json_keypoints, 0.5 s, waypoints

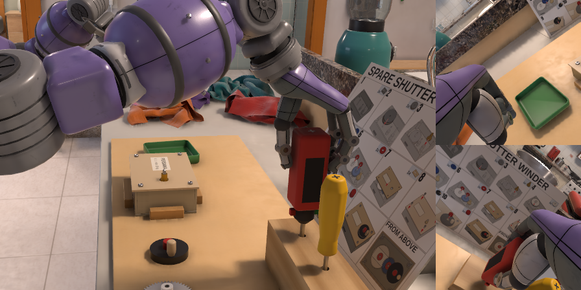R 673 -275 195, 0 0 -100, 100 0 0, 40, tips 15 17 125, 21 72 125, 4 72 125, -12 71 122. L 474 268 150, 1 0 -100, -100 0 -1, 0, tips 21 -44 80, 17 -47 124, 6 -44 74, -10 -40 66. Base. Camera 414 -905 445, 19 92 -33, 98 -19 3
{"right": {"points": [672.6, -275.3, 315.0, 642.5, -275.4, 195.0, 702.8, -275.5, 195.0], "thumb": [15.1, 16.7, 124.7], "index": [20.6, 72.0, 125.4], "middle": [4.0, 72.0, 125.5], "ring": [-12.2, 71.4, 121.8]}, "left": {"points": [473.0, 268.9, 269.8, 463.8, 268.5, 149.7, 483.8, 268.5, 149.8], "thumb": [21.0, -44.2, 80.1], "index": [17.3, -47.0, 124.3], "middle": [6.0, -43.9, 74.3], "ring": [-10.1, -40.2, 66.4]}, "base": [0.0, 0.0, 0.000]}

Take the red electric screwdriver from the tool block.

{"right": {"points": [672.6, -275.3, 314.9, 652.1, -275.4, 194.9, 693.1, -275.4, 194.9], "thumb": [19.6, 61.3, 108.1], "index": [20.0, 47.0, 116.9], "middle": [4.8, 58.2, 120.6], "ring": [-12.3, 64.1, 119.9]}, "left": {"points": [473.2, 268.6, 269.7, 464.0, 268.3, 149.7, 484.0, 268.3, 149.8], "thumb": [21.5, -44.0, 80.7], "index": [17.0, -48.2, 124.6], "middle": [6.0, -43.9, 74.2], "ring": [-10.1, -40.2, 66.3]}, "base": [-0.2, 0.0, 0.000]}
